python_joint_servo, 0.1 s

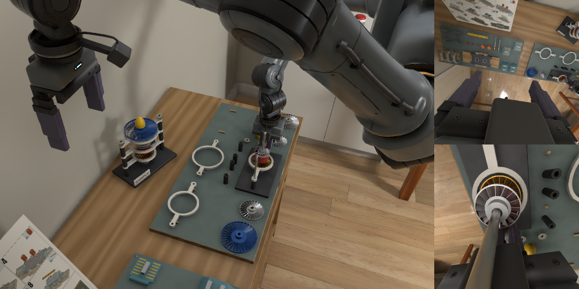R joints 70 44 -122 105 -48 -25 56, 327 -249 86, 0 -1 -100, 100 0 0, 12. L joints 143 30 -145 75 -84 48 115, 541 374 625, 0 0 -100, 0 -100 0, 94. Torso joints 774. Base. Camera 180 779 1042, 22 -70 -68, -95 -32 3
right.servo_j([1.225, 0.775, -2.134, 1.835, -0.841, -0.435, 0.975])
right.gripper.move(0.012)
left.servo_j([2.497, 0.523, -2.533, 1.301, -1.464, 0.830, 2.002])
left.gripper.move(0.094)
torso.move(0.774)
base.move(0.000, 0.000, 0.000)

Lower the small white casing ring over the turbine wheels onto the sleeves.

right.servo_j([1.224, 0.776, -2.134, 1.836, -0.839, -0.436, 0.974])
right.gripper.move(0.023)
